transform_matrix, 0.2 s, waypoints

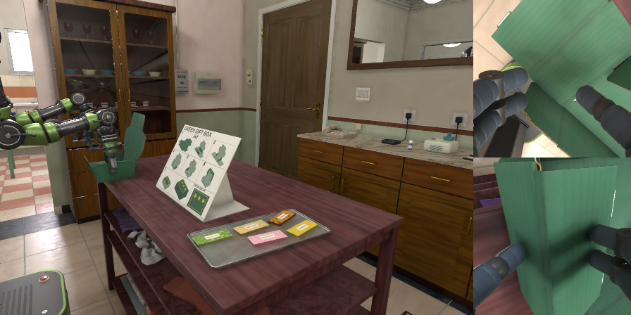R 488 -96 69, 6 52 -85, -4 85 52, 51, tips 0 -30 144, 12 39 145, -12 37 145. L 470 215 124, 3 2 -100, 66 -75 1, 40, tips 0 29 145, 12 -28 147, -12 -28 147. Base. Camera 253 -1503 431, 54 81 -24, 84 -55 1
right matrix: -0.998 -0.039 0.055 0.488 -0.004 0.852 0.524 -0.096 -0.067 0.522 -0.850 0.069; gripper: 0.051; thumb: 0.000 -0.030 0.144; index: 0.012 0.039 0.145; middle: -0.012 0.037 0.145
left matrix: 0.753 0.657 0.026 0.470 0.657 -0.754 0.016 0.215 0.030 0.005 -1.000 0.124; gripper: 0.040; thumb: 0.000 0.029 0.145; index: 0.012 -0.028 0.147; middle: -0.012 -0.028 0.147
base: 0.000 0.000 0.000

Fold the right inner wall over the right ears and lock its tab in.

right matrix: -0.998 -0.032 0.050 0.486 -0.003 0.866 0.501 -0.094 -0.059 0.500 -0.864 0.057; gripper: 0.036; thumb: 0.000 -0.030 0.145; index: 0.012 0.032 0.146; middle: -0.012 0.028 0.146
left matrix: 0.551 0.834 -0.038 0.481 0.808 -0.545 -0.225 0.219 -0.208 0.093 -0.974 0.114
base: 0.000 0.000 0.001
